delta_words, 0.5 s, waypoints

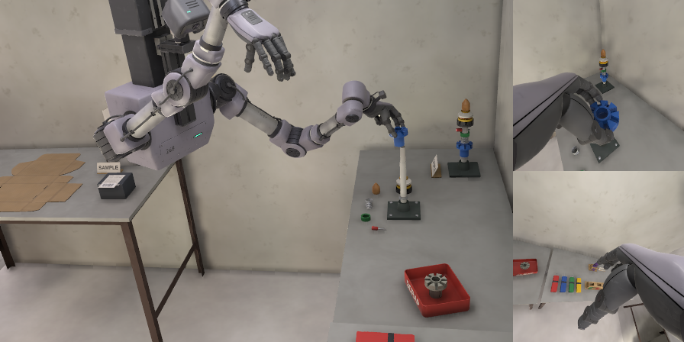R -22 371 1250, 0 100 0, 76 0 -65, 96, tips 15 -12 123, 26 105 124, 5 106 125, -16 106 122, -40 102 103. L 384 816 1852, 44 87 -23, -47 0 -89, 56, tips 16 -10 125, 24 -82 125, 5 -80 125, -12 -43 56, -28 -41 50. Base. Camera 1912, -6 44 90, 99 13 0

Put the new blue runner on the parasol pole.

R up 1 near 1 tipaway 0 L right 1 near 2 tipaway 0 close 15t501485499i499508499m500507498r500500500l500500500 B452532499
